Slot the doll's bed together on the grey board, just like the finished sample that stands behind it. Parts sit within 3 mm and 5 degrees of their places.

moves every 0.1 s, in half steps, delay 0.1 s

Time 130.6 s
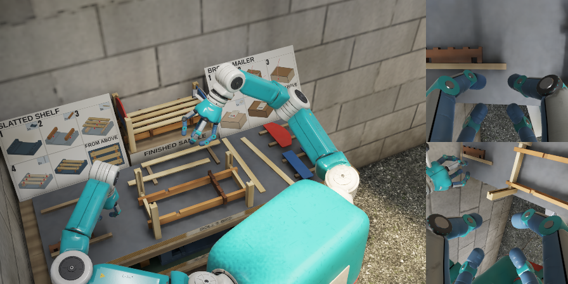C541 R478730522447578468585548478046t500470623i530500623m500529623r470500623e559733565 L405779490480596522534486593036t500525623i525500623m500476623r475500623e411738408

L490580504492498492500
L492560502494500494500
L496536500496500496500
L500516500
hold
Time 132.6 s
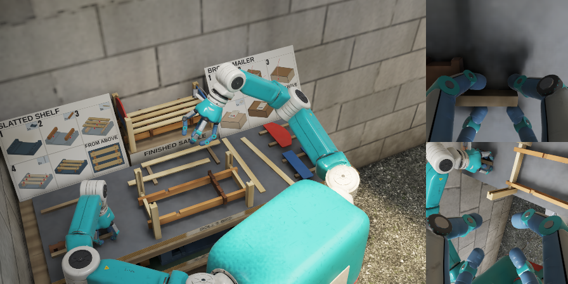C541 R478730522447578468585548478046t500470623i530500623m500529623r470500623e559733565 L400812494500600500531500595036t500525623i524500623m500476623r475500623e410755423

Li495500500m500505500
Lt500494500m500505500r506500500
Lt500494500i494500500m500505500r507500500
Lt500494500i495500500m500503500r507500499
Lt500494500i495500500m500500499r508500499
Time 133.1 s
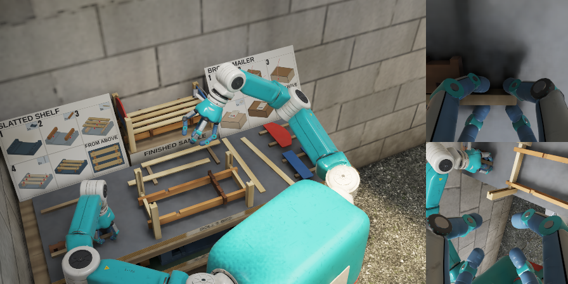C541 R478730522447578468585548478046t500470623i530500623m500529623r470500623e559733565 L400812494500600500531500595024t500517623i519500623m500480624r477500624e410755423

L498502500i494500500r509500499
Lt500500499i494500500r503500499
Lt500496498i496500498m500504499r506500498
Lt500491496i491500495m500511496r512500494
Lt500488494i486500491m500517493r519500491
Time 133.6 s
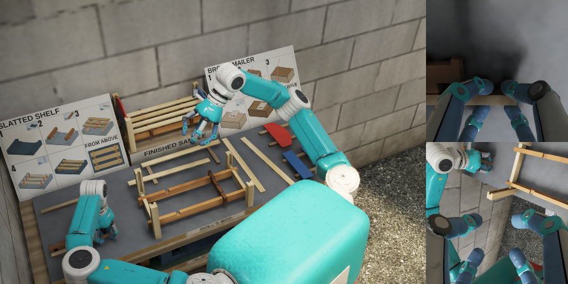C541 R478730522447578468585548478046t500470623i530500623m500529623r470500623e559733565 L400812494500600500531500595021t500514623i515500624m500480623r479500624e410755423

Lt500488494i484500491m500518492r520500490
Li486500492
Lm500516492
Lr518500491
hold
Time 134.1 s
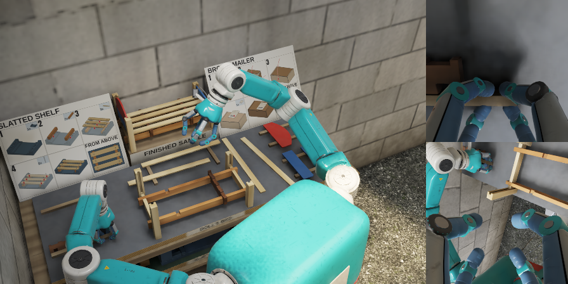C541 R478730522447578468585548478046t500470623i530500623m500529623r470500623e559733565 L400812494500600500531500595017t500513623i513500622m500482622r481500623e410755423

hold
L500498496
L502498492
L507498484
L511498474
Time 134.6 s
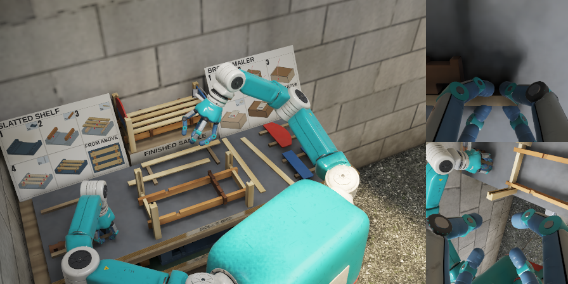C541 R478730523447578468585548478046t500470623i530500623m500529623r470500623e559733565 L400812494499600501531500595017t500513623i514500623m500482622r482500623e410755423

L515498466i485500492m499514494
L517498461
L519500459e497490480
L519500459t500484492i480500490m500511494e497494480
L517500461e497500484
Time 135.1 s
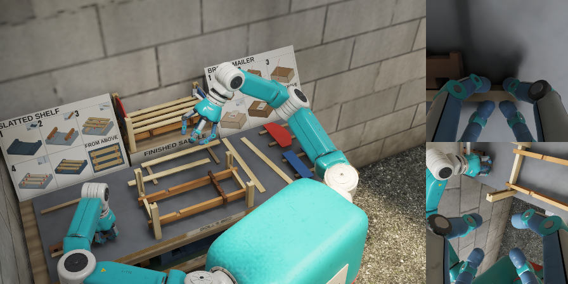C541 R478731524447578468585548477046t500470623i530500623m500529623r470500623e559732565 L401812493498600503531498595017t500518625i519500624m500488621r488500621e409754419

R504496490 Le498500488
hold
hold
L511502470
hold
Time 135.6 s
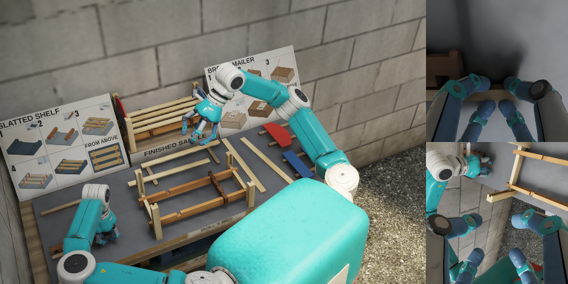C541 R478731523447578468585548477046t500470623i530500623m500529623r470500623e559732565 L402811491498600503531498595017t500519625i519500625m500489620r489500620e409753418

hold
hold
hold
L507502478
hold
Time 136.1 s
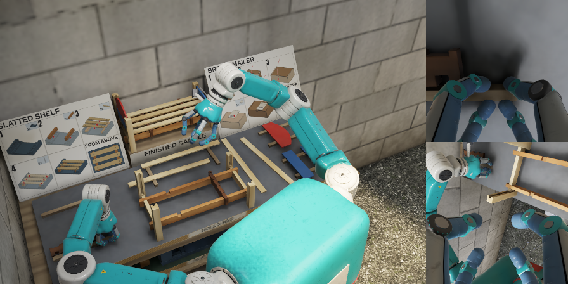C541 R478731523447578468585548477046t500470623i530500623m500529623r470500623e559732565 L402811490499600502531498595017t500519625i519500625m500488620r488500620e409753417

hold
R502496496
hold
hold
hold
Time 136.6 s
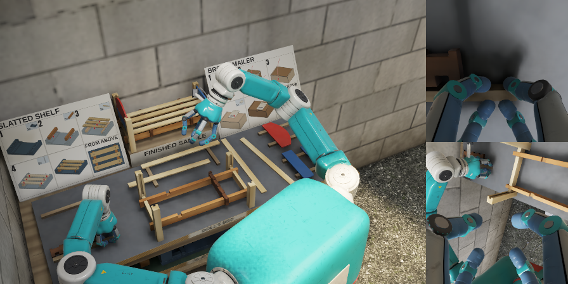C541 R478730523447578468585548477046t500470623i530500623m500529623r470500623e559732565 L403811490499600502531499595018t500519625i519500625m500488620r488500621e409753417

hold
hold
hold
R502496496
hold
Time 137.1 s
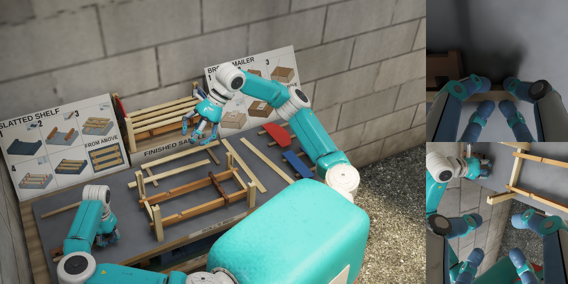C541 R478730523447578468585548478046t500470623i530500623m500529623r470500623e559732565 L403811489499600501530499595018t500519625i518500625m500488621r488500621e409753417

hold
hold
hold
hold
hold
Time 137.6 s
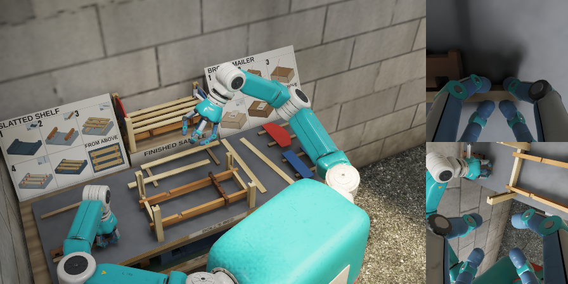C541 R478730523447578468585548478046t500470623i530500623m500529623r470500623e559732565 L403811489499600501530499595018t500519625i518500625m500487621r488500621e409753417

hold
hold
hold
hold
hold
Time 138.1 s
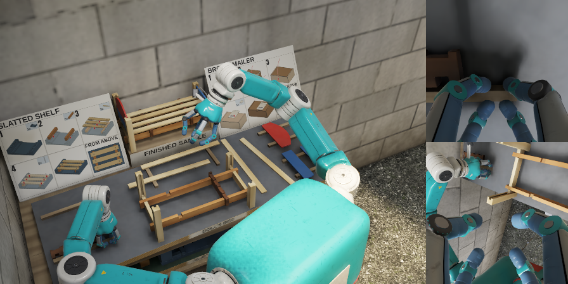C541 R478730523447578468585548478046t500470623i530500623m500529623r470500623e559732565 L403811489499600501530499595018t500518625i518500625m500487621r488500621e409753417

hold
hold
hold
hold
Li481499490m499511494r512499494
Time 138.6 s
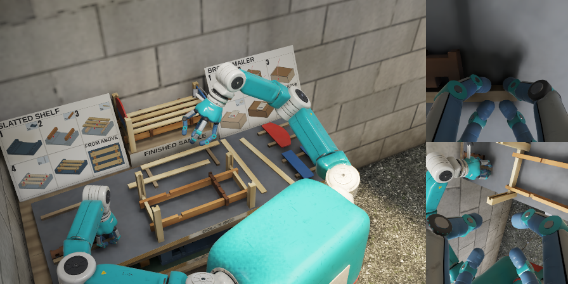C541 R478730523447578468585548478046t500470623i530500623m500529623r470500623e559732565 L403811488499600501530500595018t500518625i518500624m500487621r488500621e409753417

hold
hold
hold
Li481499490m499511494r512499494
Li481499490m499511494r512499494
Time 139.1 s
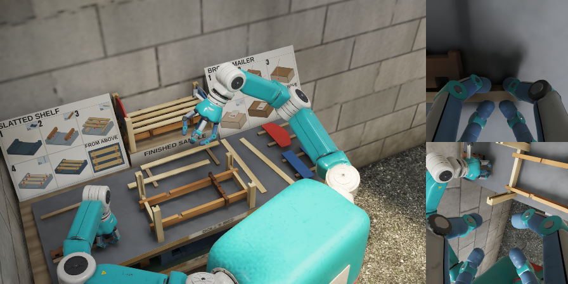C541 R478730523447578468585548478046t500470623i530500623m500529623r470500623e559732565 L403811488499600501530500595018t500518625i518500624m500487621r488500621e409753417

Li481499490m499511494r512499494
Li481498490m498511494r512499494
Li481498490m498511494r512498493
Li481498490m498511494r512498493
Li481498490m498511494r512498493
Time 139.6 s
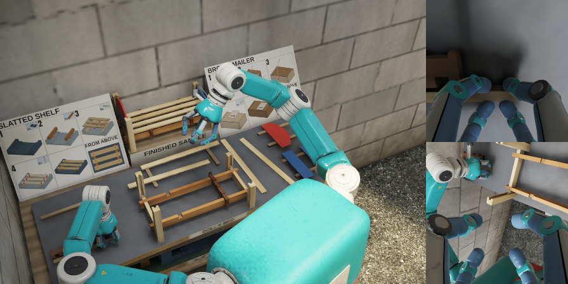C541 R478730523447578468585548478046t500470623i530500623m500529623r470500623e559732565 L403811488499600500530500595018t500518625i518500624m500487621r487500621e409753417

Li481498490m498511494r512498493
Li481498490m498511494r512498493
Li481498490m498511494r512498493
Li481498490m498511494r512498493
Lt499484492i481498490m498511494r512498493
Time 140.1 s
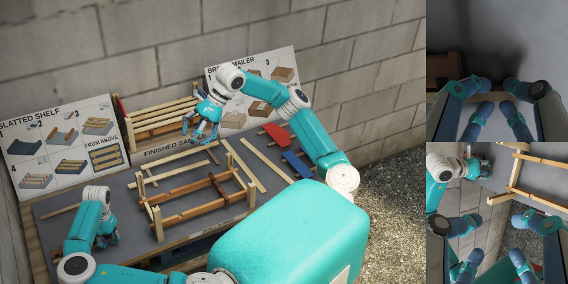C541 R478730523447578468585548478046t500470623i530500623m500529623r470500623e559732565 L403812488499600500530500595018t500518625i518500624m500487620r487500621e409753417

Li482498490m498511494r512498493
Li482498490m498511494r512498493
Li482498491m498511494r512498494
Li482497491m498511494r512498493
Li482497491m498511494r513498493
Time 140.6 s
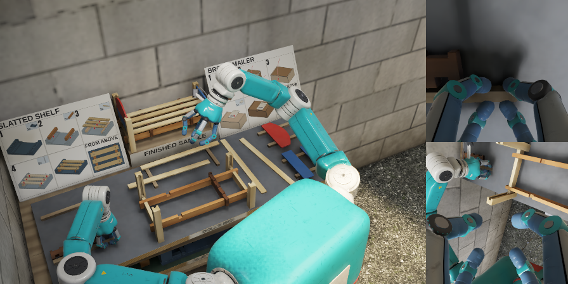C541 R478730523447578468585548478046t500470623i530500623m500529623r470500623e559732565 L403812488499600500530500595018t500518625i518500624m500487620r487500621e409753417

Li482497491m497511494r513498493
Li482497491m497511494r513497493
Li482497491m497511494r513497493
Li483497491m497511494r513497493
Li483497492m497512494r513497494
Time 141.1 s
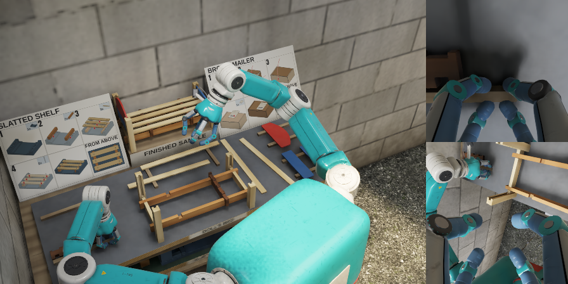C541 R478730523447578468585548478046t500470623i530500623m500529623r470500623e559732565 L403812488499600500530500595018t500518625i518500624m500487620r487500621e409753417

Lt499485493i483497492m497512494r513497493
Lt500489495i488498494m498508496r509498495
L498502502t500497499i496499499m499502499r503499499
L496502506t500501500i501500500m500499500r499500500
L494502512500500500500t500502500i502500500m500498500r498500500
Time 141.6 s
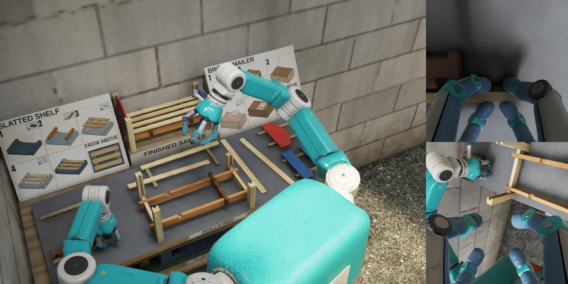C541 R478730522447578468585548478046t500470623i530500623m500529623r470500623e559732565 L403812488499600500530500595019t500518625i518500624m500486621r486500621e409753417

L493502518t500504500i504500500m500498500r497500500
L491502520t500507500i505500500m500497500r497500500
L493498520t500513499i511500499m500491500r491500500
L493490518502498502500t500513499i511500499m500490500r491500500
L494480512t500510499m500491500r492500499
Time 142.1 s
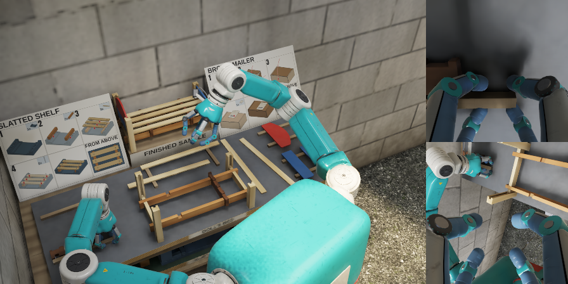C541 R479730522447578468585549478046t500470623i530500623m500529623r470500623e559732565 L402812490500600499530501595034t500523624i522500623m500476623r476500623e410754420

L492464506502500504500t500501500i502500500r496500499
L486452504504502508500t500496500i499500500
L474456501506502512500i498500500m500503500r503500500
L460462501507502518500i498500500m500506500r505500501
L448468500509502524500
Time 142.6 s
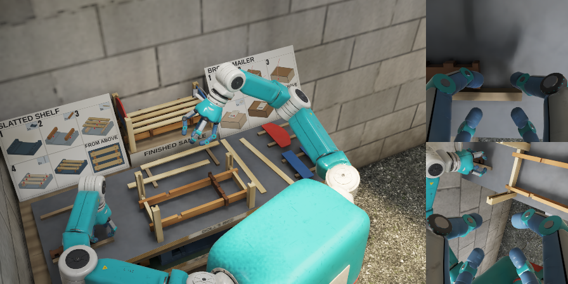C541 R478730523447578468585548478046t500470623i530500623m500529623r470500623e559732565 L397803492493600502530500595046t500528623i528500623m500468623r469500622e410750420

L442474502509502528500
L444480502509502528500r502500500
L448486500509502526500
L458494499507500520500
L470502499506500514500
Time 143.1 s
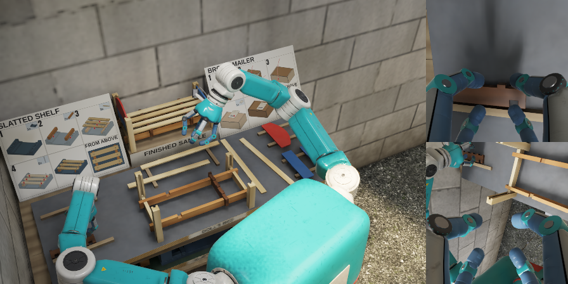C541 R478730523447578468585548478046t500470623i530500623m500529623r470500623e559732565 L382798492470595509532501595041t500527623i527500623m500473623r473500623e410747417

L484506499
L496506500
L500504500500500502500
hold
hold
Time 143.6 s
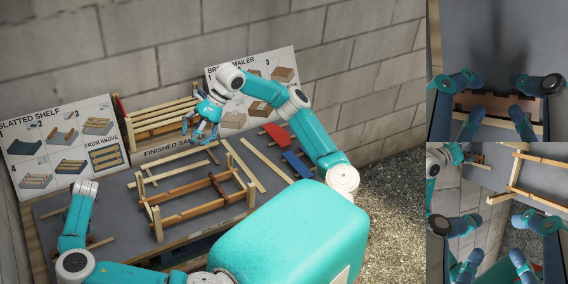C541 R478730523447578468585548478046t500470623i530500623m500529623r470500623e559732565 L378800492464593511532501595041t500527623i527500623m500473623r473500623e410748416

hold
hold
L502498496t500506500i506500500m500495500r494500500
L504498494500500498500t500514500i514500500m500486500r486500500
L504500490500500496500t500518500i518500500m500482500r482500500
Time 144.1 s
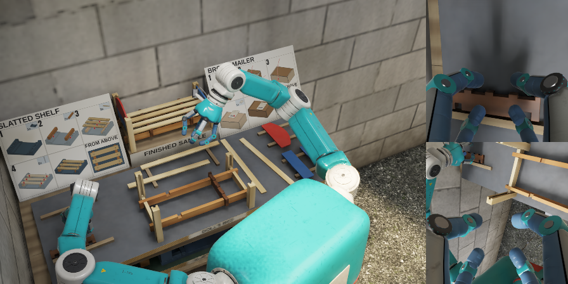C541 R478730523447578468585548478046t500470623i530500623m500529623r470500623e559732565 L378800492464593511532501595046t500530623i529500623m500471623r471500623e410748416

L504502488500500496500
L504504488500500496500
L504506492
L504506494500500498500
L504506496
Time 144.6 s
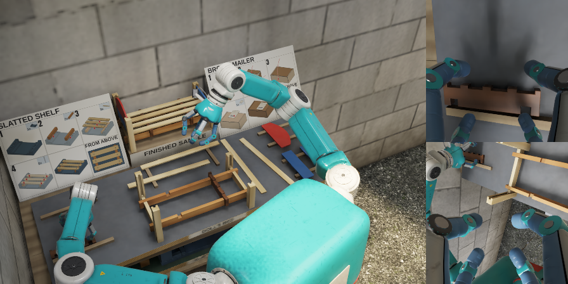C541 R478730522447578468585548478046t500470623i530500623m500529623r470500623e559732565 L379802490467594511532500595077t500546623i545500623m500455623r455500623e409749414

L502506498
L502506500
L502504500
L500502498
L500500498
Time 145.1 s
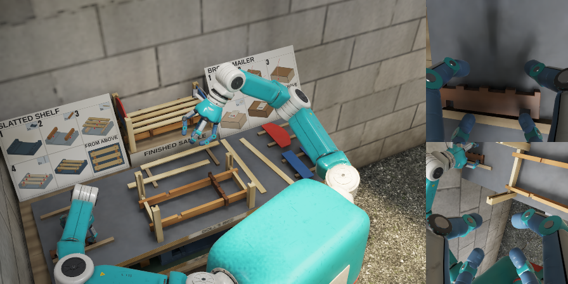C541 R478730523447578468585548478046t500470623i530500623m500529623r470500623e559732565 L379804490467594511532500595078t500546623i545500623m500455623r455500623e409750414

hold
hold
hold
L502500498
L502504498
L502506498
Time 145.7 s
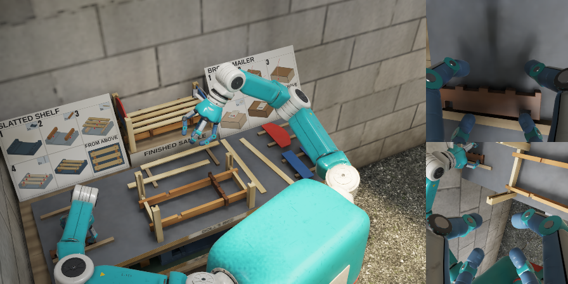C541 R478730523447578468585548478046t500470623i530500623m500529623r470500623e559732565 L379804490467594511532500595078t500546623i545500623m500455623r455500623e409750413

L502504498
L502502498
L500502498
hold
L502500500
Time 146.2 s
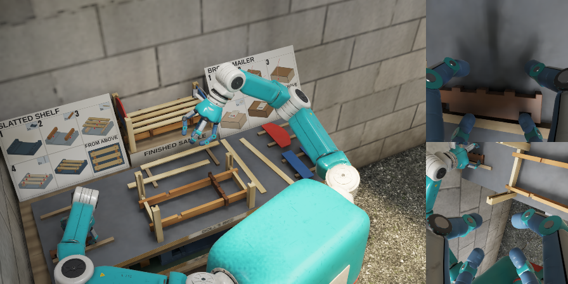C541 R478730522447578468585548478046t500470623i530500623m500529623r470500623e559732565 L379806490467594511532500595078t500546623i545500623m500455623r455500623e409751413

L502500500
hold
L502500498r499500500
L502502498
L500496498r498500500
L500496500
Lr497500500
hold
